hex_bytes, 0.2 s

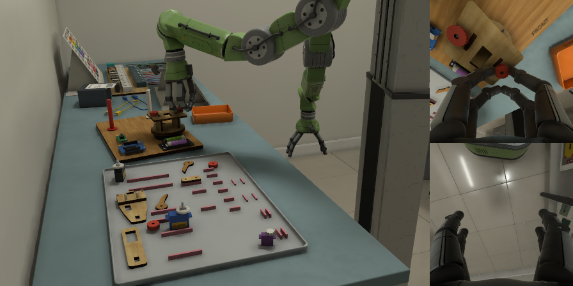R 362 713 1721, 0 100 0, -100 0 -6, 126, tips 18 -74 147, 18 74 147, -18 74 147, -18 -74 147. L -112 391 1332, 9 100 -4, 43 0 90, 18, tips 20 17 146, 18 -17 146, -18 -7 143, -18 6 143. Base. Camera 1314, -1 36 93, 100 3 0

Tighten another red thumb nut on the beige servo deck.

8008008008008008000008008008008008008008008008008008008008047CA7FB8427FFACBF9B800800800800800800800800800800800800800800800
